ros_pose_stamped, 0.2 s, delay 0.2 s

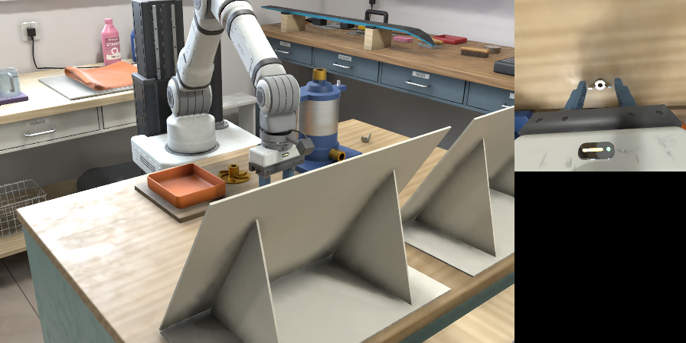R 659 -87 19, -1 0 -100, 16 -99 0, 49. Camera 1540 -668 532, -79 48 -39, 52 85 0
pose: {position: {x: 0.6593, y: -0.0873, z: 0.0190}, orientation: {x: 0.997, y: 0.080, z: -0.004, w: 0.000}}
gripper: {position: 0.0493}

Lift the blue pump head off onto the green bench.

pose: {position: {x: 0.6554, y: -0.0829, z: 0.0559}, orientation: {x: 0.997, y: 0.080, z: -0.004, w: 0.000}}
